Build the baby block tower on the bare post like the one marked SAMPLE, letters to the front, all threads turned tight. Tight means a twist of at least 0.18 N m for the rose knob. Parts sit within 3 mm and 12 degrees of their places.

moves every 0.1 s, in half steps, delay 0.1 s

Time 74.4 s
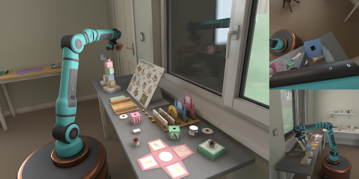C520 R422570673444583494489500599050

R500586498
R500596498
R498602498
R500602498
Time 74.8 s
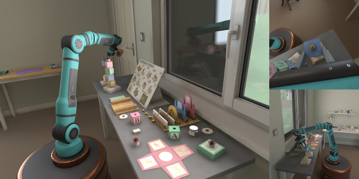C520 R422584673444583494489500599050

R498600498
R500590498
R498576498
R500556498
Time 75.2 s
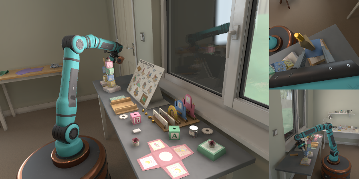C520 R422601673444583494489500599050

R500538498
R500520498
hold
hold
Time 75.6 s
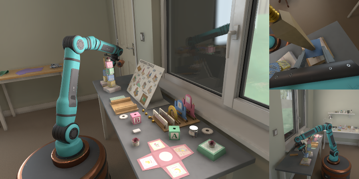C520 R422607673444583494489500599050

hold
R498500498500500500522
hold
hold
hold
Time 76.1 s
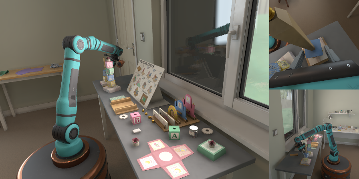C520 R422608673444583494489500599072

R505488497
R518474498
R536456495500502498500
R559438488499504496500
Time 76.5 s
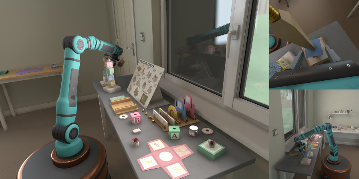C520 R423607673444583494489500599072

R581434467500508492500
R602440440501512487500
R612454414502518483500
R616468394501522479500
